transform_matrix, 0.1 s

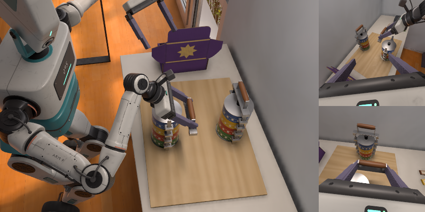R 595 -73 243, 70 15 -70, 21 -98 1, 95. L 461 183 349, 56 -48 -67, -65 -76 0, 128. Base. Camera 529 -725 1176, -4 58 -81, 99 10 2
right matrix: 0.682 0.209 0.700 0.595 0.150 -0.978 0.145 -0.073 0.715 0.006 -0.699 0.243; gripper: 0.095
left matrix: 0.512 -0.652 0.559 0.461 -0.439 -0.758 -0.482 0.183 0.738 0.001 -0.675 0.349; gripper: 0.128
base: 0.000 0.000 0.000

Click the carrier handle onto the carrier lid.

right matrix: 0.686 0.210 0.696 0.554 0.150 -0.978 0.147 -0.057 0.712 0.004 -0.703 0.269; gripper: 0.085
left matrix: 0.512 -0.652 0.560 0.461 -0.439 -0.758 -0.482 0.183 0.739 0.001 -0.674 0.349
